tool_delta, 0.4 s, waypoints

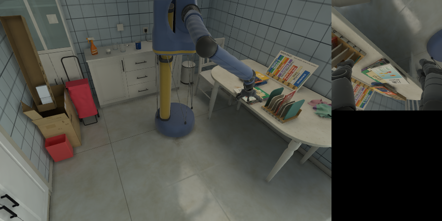R 720 893 1217, 38 84 38, -89 21 41, 152, tips 0 -98 174, 15 96 176, -15 95 175. Base. Camera 1754, 1 64 77, 100 -1 0

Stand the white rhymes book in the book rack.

R448519513482518473500t500501501i500499500m500500500 B500500500
